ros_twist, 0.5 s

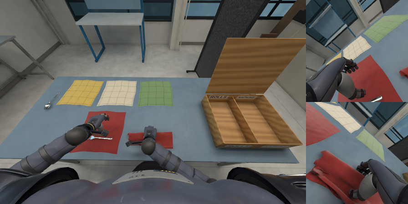R 337 34 15, 0 0 -100, 100 0 0, 55, tips 15 11 124, 21 80 126, 4 81 125, -13 81 122, -28 81 109. L 376 295 113, 10 0 -99, -99 1 -10, 63, tips 15 -8 124, 21 -86 125, 4 -86 125, -12 -86 122, -27 -87 110. Base. Head 0 54. Camera 123 0 715, 58 0 -81, 0 -100 0

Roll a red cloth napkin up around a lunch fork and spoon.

right_twist: {linear: {x: 0.004, y: -0.001, z: 0.000}, angular: {x: 0.00, y: -0.02, z: -0.02}}
right_gripper: {position: 0.030}
right_thumb: {thumb_x: 0.001, thumb_y: 0.033, thumb_z: -0.004}
right_index: {index_x: 0.000, index_y: -0.019, index_z: -0.002}
right_middle: {middle_x: 0.000, middle_y: -0.014, middle_z: -0.002}
right_ring: {ring_x: 0.000, ring_y: -0.012, ring_z: 0.000}
right_little: {little_x: 0.000, little_y: -0.011, little_z: 0.000}
left_twist: {linear: {x: 0.000, y: 0.000, z: 0.000}, angular: {x: 0.00, y: 0.00, z: 0.00}}
left_gripper: {position: 0.063}
left_thumb: {thumb_x: 0.000, thumb_y: 0.000, thumb_z: 0.000}
left_index: {index_x: 0.000, index_y: 0.000, index_z: 0.000}
left_middle: {middle_x: 0.000, middle_y: 0.000, middle_z: 0.000}
left_ring: {ring_x: 0.000, ring_y: 0.000, ring_z: 0.000}
left_little: {little_x: 0.000, little_y: 0.000, little_z: 0.000}
cmd_vel: {linear: {x: 0.000, y: 0.000}, angular: {z: 0.000}}
head: {pan: 0.00, tilt: 0.00}
